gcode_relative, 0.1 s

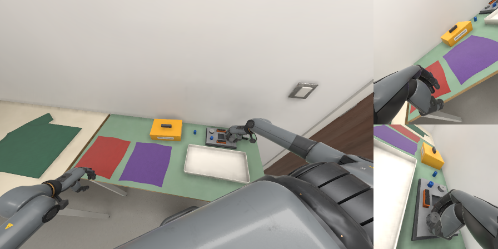R 424 -464 40, -5 2 -100, 85 52 -3, 21, tips 16 28 123, 25 67 124, 6 65 124, -14 43 57. L 428 333 131, 0 0 -100, -90 43 0, 24, tips 17 -26 123, 25 -67 124, 6 -67 124, -13 -41 66. Base. Camera 121 -28 739, 59 -23 -78, -36 -93 0

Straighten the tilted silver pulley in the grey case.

T1 G91 G1 X0.0 Y0.0 Z-0.3 A0.0 B0.0 C0.0 S7.8
T1 M100 (thumb) -0.5 -4.7 1.0
T1 M100 (index) 0.0 3.0 0.5
T1 M100 (middle) 0.0 1.9 0.4
T2 G91 G1 X0.0 Y0.0 Z0.0 A0.0 B0.0 C0.0 S24.8
